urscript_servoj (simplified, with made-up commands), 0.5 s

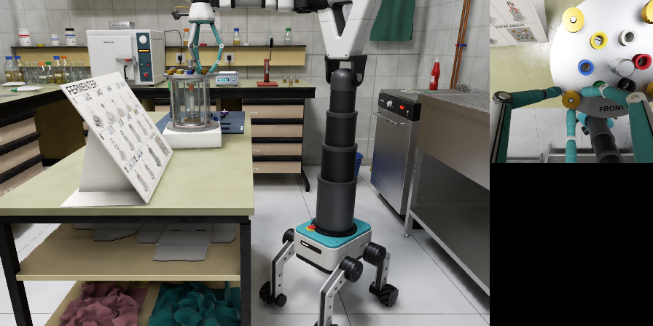R joints 90 46 -85 93 -90 95 27, 534 -178 1084, 0 1 -100, -94 -33 0, 35, tips 0 -24 200, 21 12 199, -21 12 199. Torso joints 455. Base. Camera 1223 870 1157, -61 -74 -30, -77 64 0
servoj([1.5683, 0.8007, -1.4768, 1.6146, -1.5719, 1.6567, 0.4721])
rq_move(204)
set_thumb([0.000, -0.024, 0.200])
set_index([0.021, 0.012, 0.199])
set_middle([-0.021, 0.012, 0.199])
set_torso([0.455])
set_base([0.000, 0.000, 0.0000])

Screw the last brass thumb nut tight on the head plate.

servoj([1.5712, 0.7968, -1.4838, 1.6094, -1.5702, 1.6566, -0.7881])
set_index([0.020, 0.012, 0.199])
set_torso([0.456])
